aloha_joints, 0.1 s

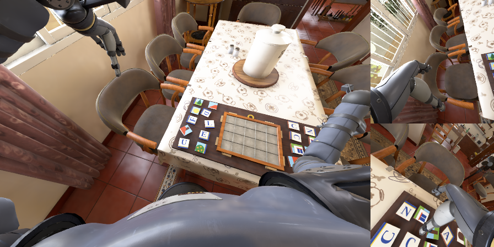R joints 11 39 48 76 -16 -94 60, 284 -779 129, 5 -2 -100, -47 -88 -1, 96, tips 15 -12 123, 24 105 124, 6 106 125, -10 40 66, -21 39 60. L joints 97 38 -69 109 68 -98 64, 539 130 420, 0 0 -100, -100 0 0, 96, tips 15 12 123, 21 -106 124, 4 -106 125, -13 -107 122, -28 -104 102. Torso joints 716. Base. Camera 119 -13 653, 53 -10 -84, -18 -98 0
[1.694, 0.671, -1.208, 1.898, 1.193, -1.713, 1.126, 1.00, 0.015, 0.012, 0.123, 0.021, -0.106, 0.124, 0.004, -0.106, 0.125, -0.013, -0.107, 0.122, -0.028, -0.104, 0.102, 0.197, 0.686, 0.845, 1.332, -0.272, -1.647, 1.050, 1.00, 0.015, -0.012, 0.123, 0.024, 0.105, 0.124, 0.006, 0.106, 0.125, -0.010, 0.040, 0.066, -0.021, 0.039, 0.060, 0.716, 0.000, 0.000, 0.000]

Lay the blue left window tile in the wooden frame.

[1.696, 0.670, -1.207, 1.896, 1.196, -1.715, 1.125, 1.00, 0.015, 0.012, 0.123, 0.021, -0.106, 0.124, 0.004, -0.106, 0.125, -0.013, -0.107, 0.122, -0.028, -0.104, 0.102, 0.212, 0.651, 0.850, 1.307, -0.345, -1.658, 1.071, 1.00, 0.015, -0.012, 0.123, 0.023, 0.106, 0.124, 0.006, 0.106, 0.125, -0.010, 0.040, 0.066, -0.021, 0.039, 0.060, 0.715, 0.000, 0.000, 0.000]
